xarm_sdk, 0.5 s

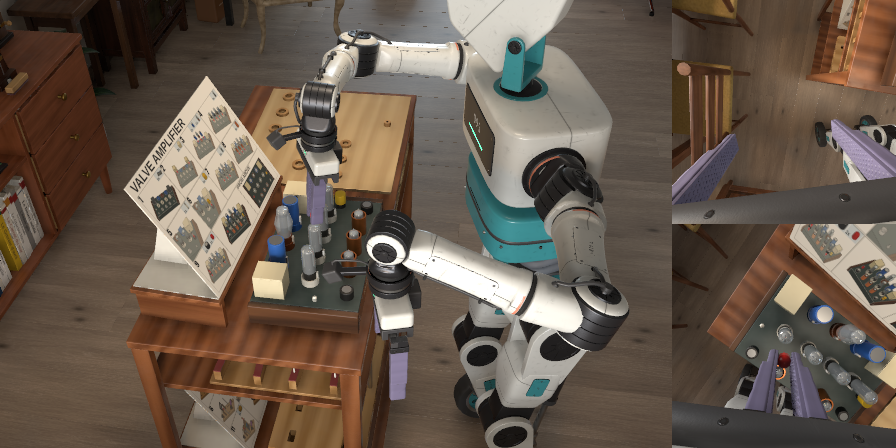R 481 52 242, 9 1 -100, 18 -98 0, 17. L 400 441 248, 0 0 -100, 0 -100 0, 128. Base. Camera 546 1246 1233, -7 -76 -65, -99 12 -4
right.set_servo_cartesian([480.5, 52.2, 241.7, 179.8, -5.3, 10.3])
right.set_gripper_position(111)
left.set_servo_cartesian([399.6, 440.9, 248.0, -180.0, 0.0, 0.1])
left.set_gripper_position(850)
base.move(0.0, 0.0, 0.0)

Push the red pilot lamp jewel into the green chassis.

right.set_servo_cartesian([497.9, 107.0, 149.7, 180.0, -6.2, 12.5])
right.set_gripper_position(3)
left.set_servo_cartesian([399.7, 440.9, 247.9, -180.1, 0.0, 0.1])
